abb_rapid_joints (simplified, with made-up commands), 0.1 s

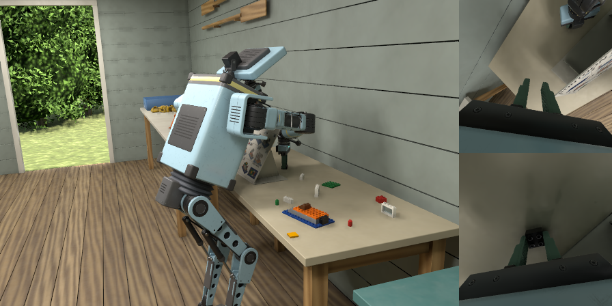R joints 105 -3 -100 69 -99 77 -54, 495 76 19, 0 0 -100, -78 -62 0, 30. L joints 145 62 -96 119 -84 91 -19, 475 295 327, 31 1 -95, -92 -25 -30, 24. Torso joints 402. Base. Camera -899 -1595 615, 51 83 -23, 84 -54 -4
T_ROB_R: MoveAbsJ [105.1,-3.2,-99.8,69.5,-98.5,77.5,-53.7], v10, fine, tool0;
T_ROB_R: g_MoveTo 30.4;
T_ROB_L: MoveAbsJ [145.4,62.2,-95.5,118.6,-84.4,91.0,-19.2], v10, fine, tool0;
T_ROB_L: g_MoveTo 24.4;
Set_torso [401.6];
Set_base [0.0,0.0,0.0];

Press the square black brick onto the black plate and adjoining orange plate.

T_ROB_R: MoveAbsJ [106.7,-2.7,-98.8,71.1,-97.6,79.0,-53.0], v80, fine, tool0;
T_ROB_R: g_MoveTo 0.4;
